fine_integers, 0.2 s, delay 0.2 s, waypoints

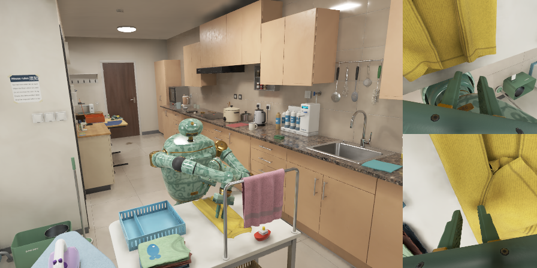R 624 -41 53, 11 -33 -94, 8 94 -32, 26. L 314 -3 58, -15 -40 -90, -32 -85 43, 26. Base. Camera 1767 -659 824, -89 40 -22, 42 91 -3
62438,-4143,5346,924,29742,-4955,2571,31397,-259,5758,26620,-4905,-1079,2589,0,0,0

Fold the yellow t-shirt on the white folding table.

60109,-4955,6376,2721,30068,-3855,3271,31840,822,6274,27067,-2679,-1335,3289,0,0,0
